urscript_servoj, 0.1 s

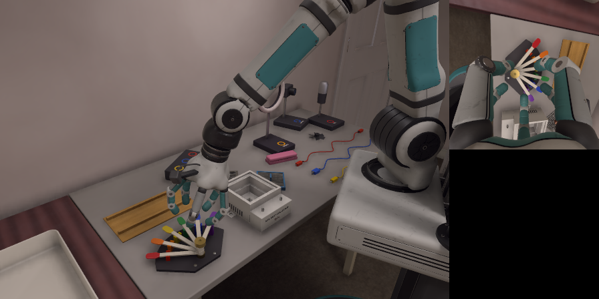R joints -34 8 129 0 24 103, 452 266 148, 27 18 -95, 38 -92 -6, 65, tips 0 -40 147, 39 -12 146, 24 33 147, -24 33 146, -39 -13 147. Torso joints 608. Base. Camera 119 756 611, 41 -79 -46, -89 -46 0
servoj([-0.5971, 0.1467, 2.2543, -0.0073, 0.4138, 1.7931])
rq_move(150)
set_thumb([0.000, -0.040, 0.147])
set_index([0.039, -0.012, 0.146])
set_middle([0.024, 0.033, 0.147])
set_ring([-0.024, 0.033, 0.146])
set_little([-0.039, -0.013, 0.147])
set_torso([0.608])
set_base([0.000, 0.000, 0.0000])

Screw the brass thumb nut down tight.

servoj([-0.5986, 0.0668, 2.3342, -0.0273, 0.2540, 1.8128])
set_index([0.039, -0.013, 0.146])
set_ring([-0.023, 0.033, 0.146])
